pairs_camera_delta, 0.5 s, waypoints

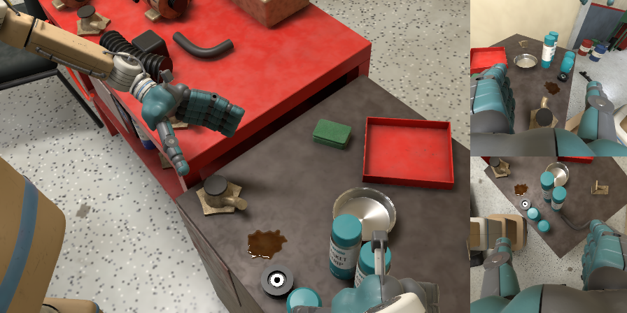R 192 237 728, 14 23 96, 99 2 -14, 156, tips 0 -96 181, 43 93 184, 14 93 184, -14 93 184, -43 93 184. L -66 -35 1169, 76 63 -14, -59 59 -55, 156, tips 0 97 180, 43 -93 183, 14 -93 183, -14 -93 183, -43 -93 183. Camera 1136, -13 -59 -80

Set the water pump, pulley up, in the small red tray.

L: position x=+8 y=-8 z=+8 rotation rx=+2.3 ry=-0.6 rz=-5.9 grip=-18 thumb thumb_x=+0 thumb_y=-14 thumb_z=+0 index index_x=+0 index_y=+14 index_z=+0 middle middle_x=+0 middle_y=+14 middle_z=+0 ring ring_x=+0 ring_y=+14 ring_z=+0 little little_x=+0 little_y=+14 little_z=+0
